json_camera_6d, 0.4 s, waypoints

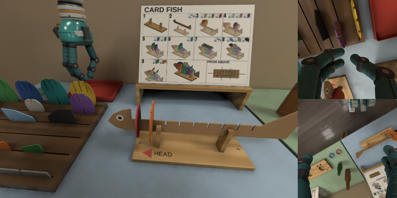R 276 -162 -119, 0 85 53, -85 -28 45, 126, tips 0 -75 146, 12 74 147, -12 74 147. L -200 -78 384, -3 88 47, 41 -42 81, 10, tips 0 14 145, 12 -13 147, -12 -13 147. Base. Head 32 32. Camera 284, 0 -85 -53
{"right": {"position": [0.276, -0.162, -0.119], "rotation": [-0.526, 0.455, -0.719, -0.851, -0.278, 0.446], "gripper": 0.126, "thumb": [0.000, -0.075, 0.146], "index": [0.012, 0.074, 0.147], "middle": [-0.012, 0.074, 0.147]}, "left": {"position": [-0.200, -0.078, 0.384], "rotation": [-0.910, -0.221, 0.351, 0.414, -0.420, 0.808], "gripper": 0.010, "thumb": [0.000, 0.014, 0.145], "index": [0.012, -0.013, 0.147], "middle": [-0.012, -0.013, 0.147]}, "base": [0.000, 0.000, 0.000], "head": [0.552, 0.560]}

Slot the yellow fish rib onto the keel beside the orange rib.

{"right": {"position": [0.276, -0.162, -0.119], "rotation": [-0.526, 0.455, -0.719, -0.851, -0.278, 0.446], "gripper": 0.126, "thumb": [0.000, -0.075, 0.146], "index": [0.012, 0.074, 0.147], "middle": [-0.012, 0.074, 0.147]}, "left": {"position": [-0.252, -0.090, 0.420], "rotation": [-0.994, -0.060, 0.091, 0.108, -0.479, 0.871], "gripper": 0.009, "thumb": [0.000, 0.014, 0.145], "index": [0.012, -0.013, 0.147], "middle": [-0.012, -0.013, 0.147]}, "base": [0.000, 0.000, 0.000], "head": [0.550, 0.558]}
